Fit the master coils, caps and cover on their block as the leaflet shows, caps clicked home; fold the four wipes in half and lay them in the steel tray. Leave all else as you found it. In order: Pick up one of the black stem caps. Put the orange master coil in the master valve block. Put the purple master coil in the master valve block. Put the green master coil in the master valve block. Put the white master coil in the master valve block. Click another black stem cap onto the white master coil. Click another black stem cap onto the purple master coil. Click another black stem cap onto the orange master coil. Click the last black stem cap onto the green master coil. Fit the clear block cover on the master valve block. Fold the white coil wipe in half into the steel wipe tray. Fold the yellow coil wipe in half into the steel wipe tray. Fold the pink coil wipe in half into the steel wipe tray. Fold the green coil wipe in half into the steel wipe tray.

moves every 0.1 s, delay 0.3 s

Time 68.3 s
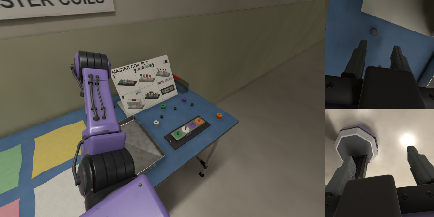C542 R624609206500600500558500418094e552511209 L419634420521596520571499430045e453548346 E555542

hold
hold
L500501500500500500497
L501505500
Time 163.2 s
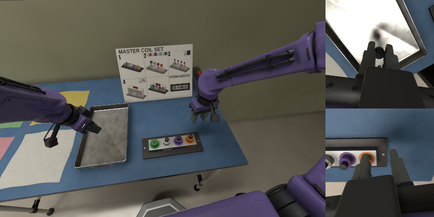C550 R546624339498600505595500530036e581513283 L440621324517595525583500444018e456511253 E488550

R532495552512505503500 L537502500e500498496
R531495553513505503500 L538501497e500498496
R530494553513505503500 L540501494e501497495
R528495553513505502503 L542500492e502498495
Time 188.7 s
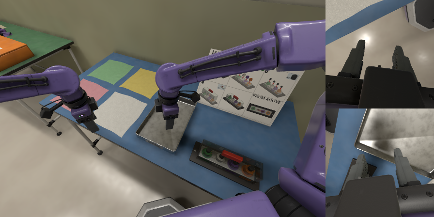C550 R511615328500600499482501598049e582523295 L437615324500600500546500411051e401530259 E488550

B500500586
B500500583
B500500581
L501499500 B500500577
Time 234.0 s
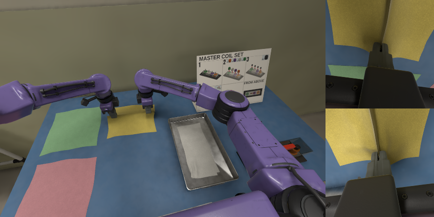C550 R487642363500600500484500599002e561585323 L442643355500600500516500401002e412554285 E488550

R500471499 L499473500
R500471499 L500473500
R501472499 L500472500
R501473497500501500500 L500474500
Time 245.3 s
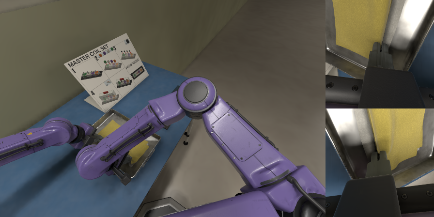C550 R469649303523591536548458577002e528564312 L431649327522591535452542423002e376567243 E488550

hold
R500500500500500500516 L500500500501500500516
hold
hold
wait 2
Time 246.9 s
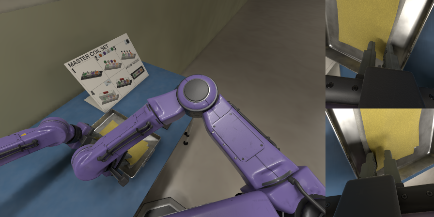C550 R468645302522591536548458577018e528562311 L430645325522591536452543423018e375567240 E488550

R500480506487500508508 L499481505487500508508
R500479507485500509500 L500478507485500510500e516476533
R500479508484500510508 L500478508484501510509
R500478508484500510500 L500477508483501510500
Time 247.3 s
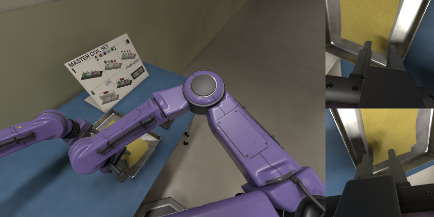C550 R468639302518594529550465580038e531560313 L429640325519594529451535420038e376564241 E488550

R500479508484500510504e532512513 L500478508484500510503
R500482507487500509500 L501481506487500509500
R501486505490500507500 L501485505490500507500
R501491503494500504500 L500491503494500504500
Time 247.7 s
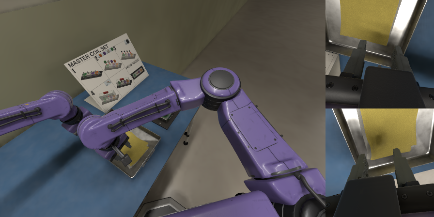C550 R467632304507599512552486584050e542562318 L429633328508599511448514416050e381556251 E488550

hold
R499499500
hold
hold
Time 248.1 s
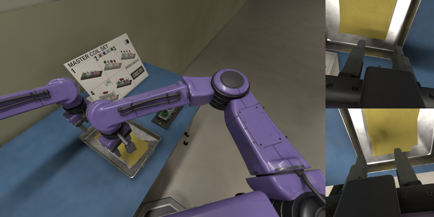C550 R467628306500600500553500585050e549564320 L429628329500600500447501415050e387550259 E488550

hold
B500500501
B500500506
B500500515
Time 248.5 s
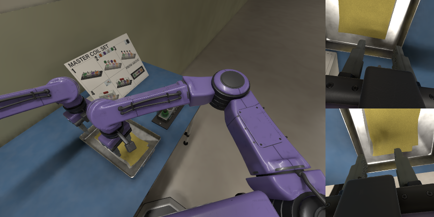C550 R467628306500600500553500585050e550565321 L429628329500600500447500415050e388549260 E488550

B500500524
R499500499 L499500499 B500500531
B500500538
B500500545
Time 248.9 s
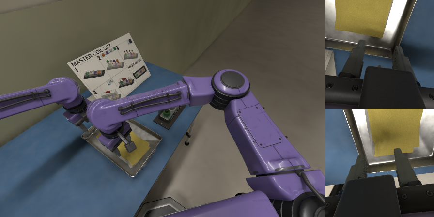C550 R467628306500600500553500585050e550565320 L429628329500600500447500415050e388549261 E488550

L499500499 B500500552
B500500558
R499500499 B500500564
B500500570
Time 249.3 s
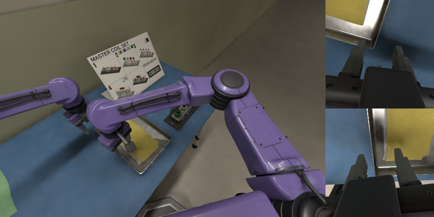C550 R467628306500600500553500585050e551565320 L429628329500600500447500415050e389549262 E488550

L500499499 B500500574
B500500578
B500500581
B500500584
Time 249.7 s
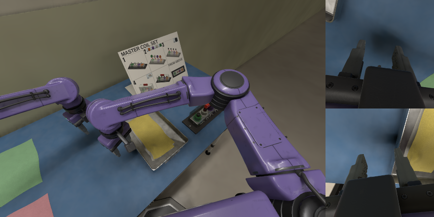C550 R467628306500600500553500585050e552565319 L429628329500600500447500415050e389549263 E488550

B500500586
B500500587
B500500588
B500500588
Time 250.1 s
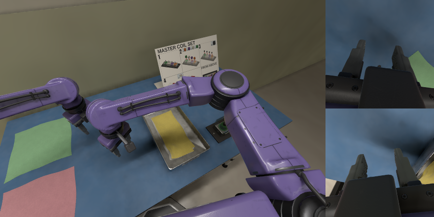C550 R467628306500600500553500585050e553565319 L429628329500600500447500415050e389549263 E488550

L500500499 B500500587
B500500584
B500500582
B500500579
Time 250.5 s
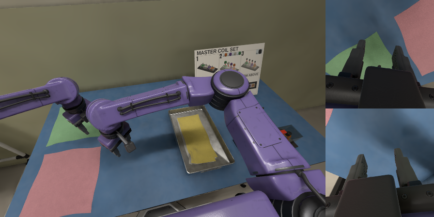C550 R467628306500600500553500585050e553565319 L429628329500600500447500415050e389549263 E488550

B500500576
B500500571
B500500566
L501499501 B500500559
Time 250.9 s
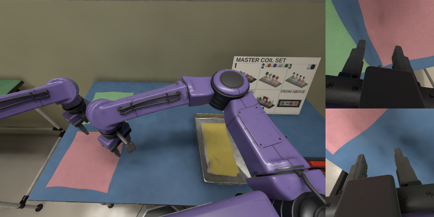C550 R467628306500600500553500585050e552565319 L429628329500600500447500415050e389549262 E488550

B500500553
B500500547
L501500500 B500500541
B500500533
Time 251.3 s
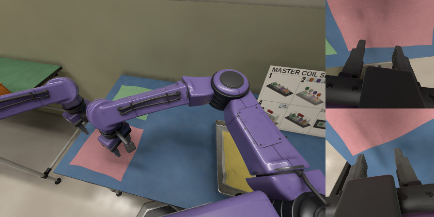C550 R467628306500600500553500585050e552565320 L429628329500600500447500415050e389549262 E488550

R501499500 L501500500 B500500525
B500500517
R502500501 L502500501 B500500509
hold
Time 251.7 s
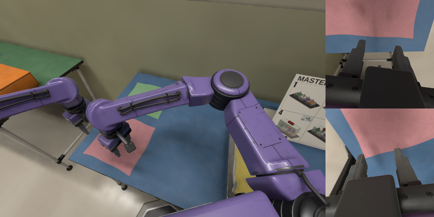C550 R467628306500600500553500585050e551565320 L429628329500600500447500415050e389549261 E488550

hold
hold
hold
hold
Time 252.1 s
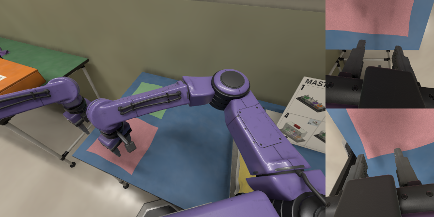C550 R467628306500600500553500585050e550565321 L429628329500600500447500415050e388549260 E488550

R504504504500499500500 L504504503500499500500
R509509509500498500500 L509510507500498500500
R518516516500496500500 L516518513500496500500
R524522522500495500500e524518506 L521524517500494500500
R527526525500494500500e528522506 L523528518500493500500
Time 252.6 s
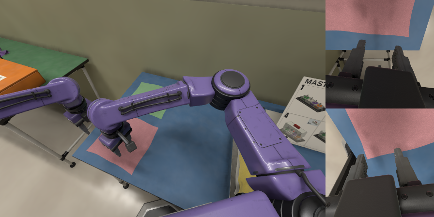C550 R468628307500600500552500585050e550565321 L430628330500600500448500415050e388549260 E488550

R526528525500494500500 L521530517500493500500
R520527520500495500500 L516529512
R514526514500496500500 L510527508501497500500
R508526507 L505525504
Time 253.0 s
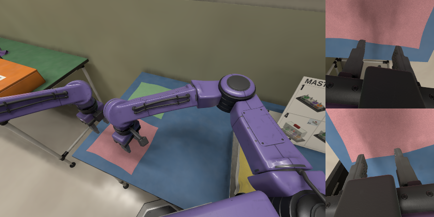C550 R475636313500600500547500588050e557570322 L436636335500600499453500412050e393551268 E488550

R504525504e503517500 L502523501e503506505
R502523501e500516500 L501520500e501512506
R501520501e499515499 L501517500
R500516500 L500514500e500510504
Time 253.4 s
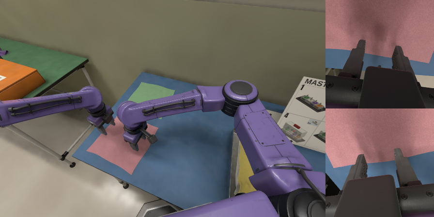C550 R480645318500600500543500590050e563576323 L439646338500600500457500410050e397554274 E488550

R500512500 L500511500500500500500e501507503
R500509499 L500508500
R500505500 L500504500
L500502500
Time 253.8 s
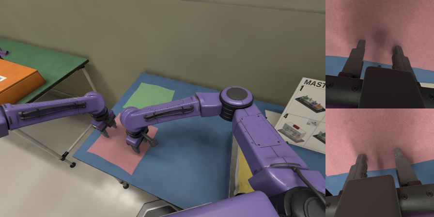C550 R480652318500600500543500590050e563581323 L440652338500600500457500410050e398558276 E488550

hold
hold
R500501500500500500494 L500502500500500500495
hold
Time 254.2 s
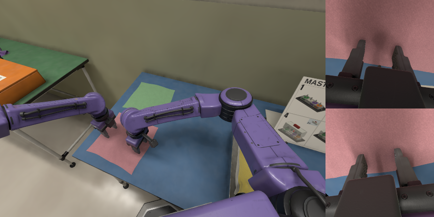C550 R480653319500600500543500590050e563582323 L439653338500600500457500410050e398558276 E488550

R500501500500500500490
hold
R500501500500500500510
hold
hold
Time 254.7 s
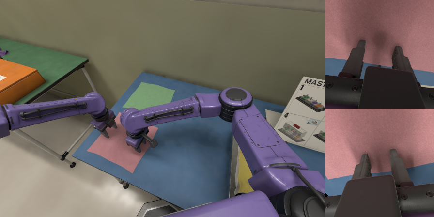C550 R480653319500600500543500590036e563582323 L439653338500600500457500410050e398558276 E488550

hold
R500501500500500500495 L500502500500500500496
hold
hold
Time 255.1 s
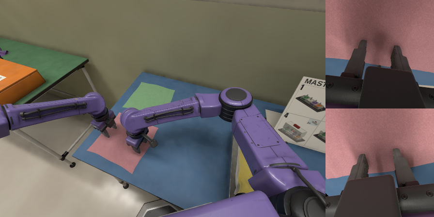C550 R480653318500600500543500590046e563582323 L439652338500600500457500410045e398558276 E488550

hold
R500501501500500500496 L500502500500500500495
hold
hold
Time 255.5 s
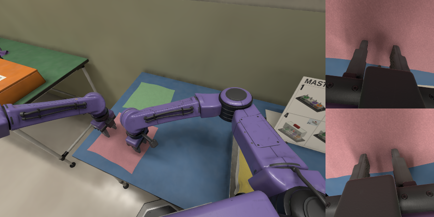C550 R480653318500600500543500590041e563582323 L439652338500600500457500410042e398558276 E488550

hold
R500501500500500500495 L500502500500500500496
hold
hold
hold
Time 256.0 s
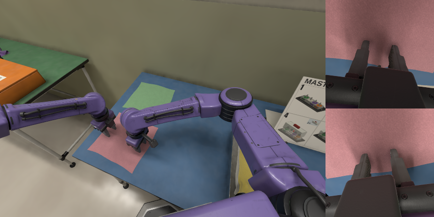C550 R480653318500600500543500590037e563582323 L439652338500600500457500410037e398558276 E488550

R500501501500500500496 L500502500500500500495
hold
hold
hold
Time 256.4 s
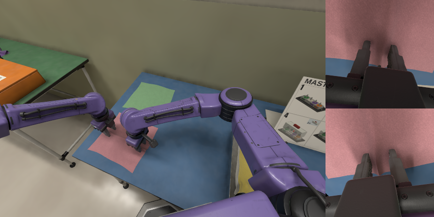C550 R480653318500600500543500590029e563582323 L439652338500600500457500410029e398558276 E488550

R500501501500500500496 L500502501500500500496
hold
hold
R500501500
R500501500500500500496 L500502500500500500496
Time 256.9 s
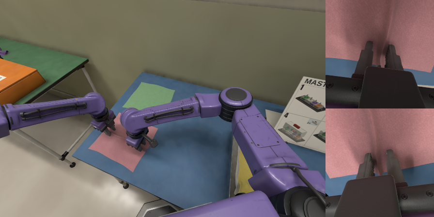C550 R480653319500600500543500590025e563582323 L439652338500600500457500410025e398558277 E488550

hold
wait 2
R500501501500500500495 L500502500500500500495
hold
hold
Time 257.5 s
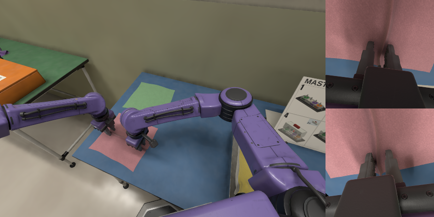C550 R480653318500600500543500590021e563582323 L439652338500600500457500410022e398558276 E488550

hold
R500501500500500500497 L500501500499500500496
R500501500500500500497
hold
hold
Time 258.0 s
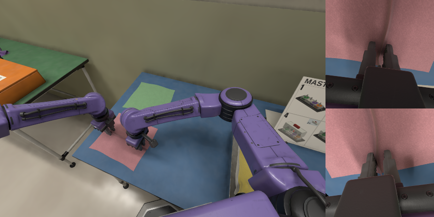C550 R480653318500600500543500590016e563582323 L439652338500600500456500410017e398558276 E488550

R500500500500500500496 L500501500500500500496
hold
R500500501500500500497 L500501500500500500497
hold
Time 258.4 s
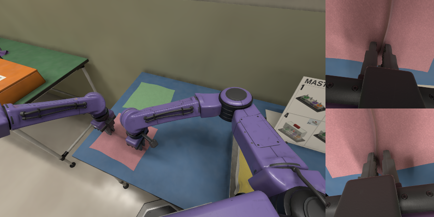C550 R480653318500600500543500590014e563582323 L439652338500600500457500410013e398558276 E488550

R500500501500500500495 L500501500500500500495
hold
hold
hold
